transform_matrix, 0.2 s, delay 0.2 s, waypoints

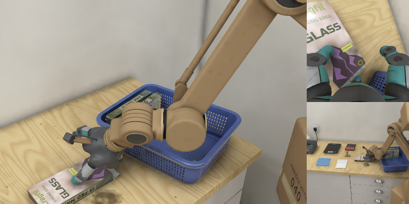R 709 -53 55, 61 -30 -74, -26 -95 18, 111, tips 0 -67 120, 55 32 121, -58 33 121. Camera 518 582 625, 4 -85 -53, -100 -5 1
matrix: 0.752 -0.259 0.606 0.709 -0.083 -0.950 -0.302 -0.053 0.654 0.177 -0.735 0.055; gripper: 0.111; thumb: 0.000 -0.067 0.120; index: 0.055 0.032 0.121; middle: -0.058 0.033 0.121

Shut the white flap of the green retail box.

matrix: 0.785 -0.244 0.570 0.712 -0.031 -0.934 -0.357 -0.049 0.619 0.262 -0.740 0.055; gripper: 0.101; thumb: 0.000 -0.063 0.120; index: 0.053 0.031 0.121; middle: -0.054 0.031 0.121
